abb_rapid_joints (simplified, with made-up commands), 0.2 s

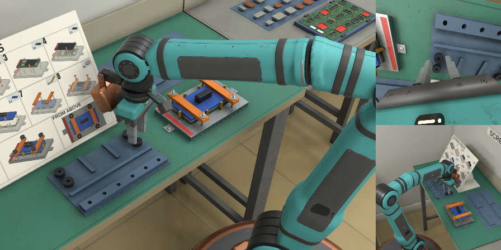R joints -36 -19 124 0 75 6, 380 229 40, 0 0 -100, -50 86 0, 35. Camera -451 742 984, 57 -46 -68, -58 -81 6
MoveAbsJ [-35.8,-18.9,124.0,-0.2,75.0,5.6], v10, fine, tool0;
g_MoveTo 35.1;

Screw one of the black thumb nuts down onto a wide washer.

MoveAbsJ [-35.9,-18.9,124.1,-0.3,74.6,5.5], v10, fine, tool0;
